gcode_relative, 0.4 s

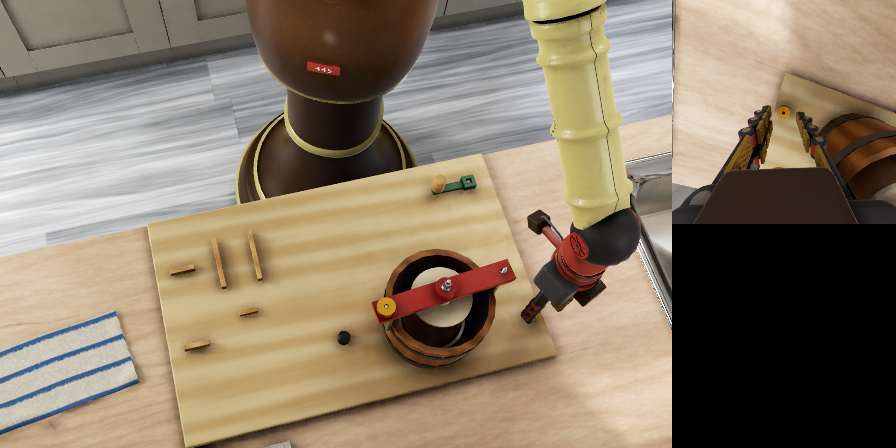R 594 425 1001, 0 0 -100, 73 -69 0, 40. Base. Camera 1034 135 2141, -41 -4 -91, -18 98 4

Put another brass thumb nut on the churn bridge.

G91 G1 X-0.9 Y-1.2 Z-27.3
